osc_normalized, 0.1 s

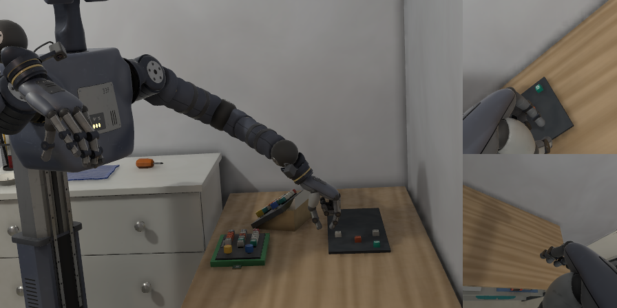R 436 -428 442, 0 0 -100, 100 0 0, 96, tips 15 -12 123, 21 106 124, 4 106 125, -13 107 122, -28 104 102. L 504 408 71, -1 -3 -100, -91 -40 2, 9, tips 15 -29 124, 16 -63 125, 6 -43 73, -10 -40 65, -21 -39 59. Base. Camera 1296 -1282 675, -53 83 -21, 85 52 -7

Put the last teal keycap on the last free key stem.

[0.000, 0.000, 0.000, 0.000, 0.000, 0.000, -1.00, 0.000, 0.000, 0.000, 0.000, 0.000, 0.000, 0.000, 0.000, 0.000, 0.000, 0.000, 0.000, 0.000, 0.000, 0.000, 0.140, 0.057, -0.001, 0.000, 0.000, 0.000, 0.78, 0.000, 0.000, 0.000, 0.000, 0.000, 0.000, 0.000, 0.000, 0.000, 0.000, 0.000, 0.000, 0.000, 0.000, 0.000, 0.000, 0.000, 0.000]
